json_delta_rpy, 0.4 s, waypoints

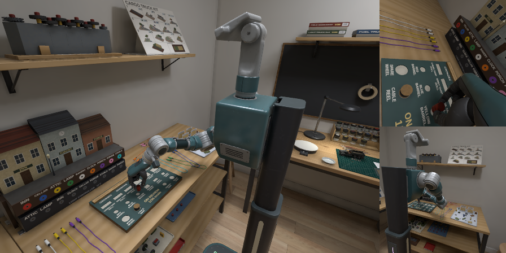R 428 198 76, 0 -1 -100, 71 71 -1, 5, tips 17 32 124, 16 59 126, 7 45 64, -10 42 57, -21 41 51. Base. Camera -118 651 680, 48 -78 -40, -85 -53 2

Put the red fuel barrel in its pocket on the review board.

{"arm": {"position": {"x": 12.0, "y": 94.1, "z": -0.6}, "rotation": {"roll": 0.0, "pitch": -0.1, "yaw": 3.8}, "grip": 0.00, "thumb": {"thumb_x": 0.7, "thumb_y": 8.1, "thumb_z": -2.4}, "index": {"index_x": 1.4, "index_y": -8.1, "index_z": -2.4}, "middle": {"middle_x": 0.0, "middle_y": 0.0, "middle_z": -0.2}, "ring": {"ring_x": -0.3, "ring_y": -0.5, "ring_z": 0.4}, "little": {"little_x": 0.4, "little_y": 0.0, "little_z": 0.0}}, "base": {"forward": -0.1, "left": 0.0, "turn_left": 0.0}}
